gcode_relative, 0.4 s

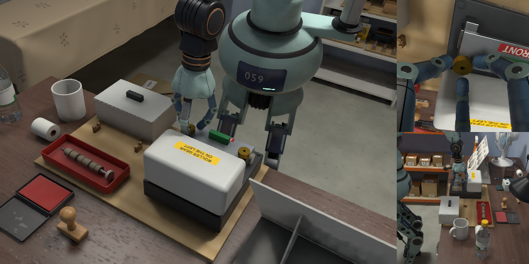R 395 -112 128, 9 -1 -100, 48 88 3, 30, tips 0 -23 147, 20 11 147, -20 11 146. Base. Camera 998 74 648, -73 -20 -65, -30 95 5

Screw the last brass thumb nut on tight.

G91 G1 X-0.1 Y0.2 Z-1.9 A-3.8 B3.0 C50.7 S30.1
